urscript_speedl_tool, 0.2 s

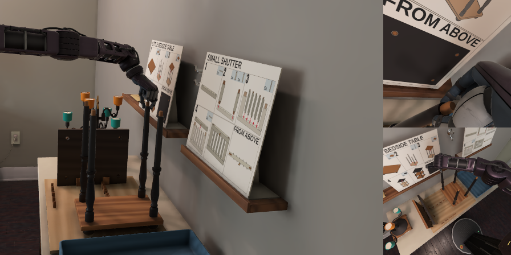R -135 291 1526, 0 100 -1, 96 -1 -29, 7, tips 11 25 104, 13 52 105, 5 37 53, -8 34 48, -18 35 43. Base. Camera 707, 2 23 97, 100 -9 0

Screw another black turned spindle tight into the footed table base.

speedl(in_tool([0.003, -0.002, 0.000, 0.00, 0.00, 0.00]), a=5)
rq_move(255)
set_thumb([0.000, 0.000, 0.000])
set_index([0.000, 0.000, 0.000])
set_middle([0.000, 0.000, 0.000])
set_ring([0.000, 0.000, 0.000])
set_little([0.000, 0.000, 0.000])
set_base([0.000, 0.000, 0.00])
